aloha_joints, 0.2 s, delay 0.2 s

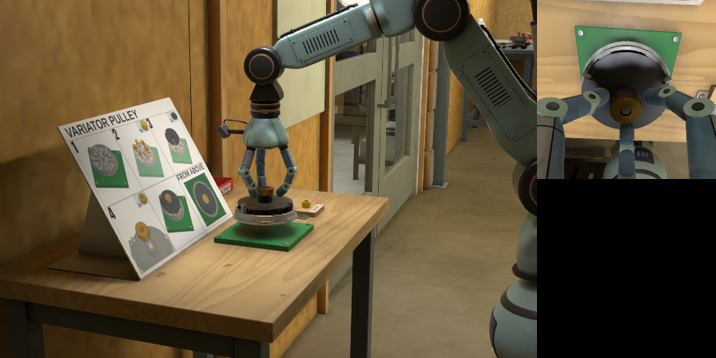R joints -13 18 85 -3 67 128, 495 108 101, 0 0 -100, -41 -91 0, 44, tips 0 -30 147, 26 16 146, -26 16 146. Torso joints 176. Base. Camera -123 1498 486, 39 -89 -23, -92 -40 0
[-0.220, 0.311, 1.476, -0.047, 1.173, 2.229, 0.31, 0.000, -0.030, 0.147, 0.026, 0.016, 0.146, -0.026, 0.016, 0.146, 0.176, 0.000, 0.000, 0.000]

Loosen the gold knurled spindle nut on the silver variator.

[-0.223, 0.309, 1.480, -0.052, 1.168, 2.833, 0.25, 0.000, -0.025, 0.147, 0.023, 0.014, 0.146, -0.023, 0.013, 0.146, 0.176, 0.000, 0.000, 0.000]
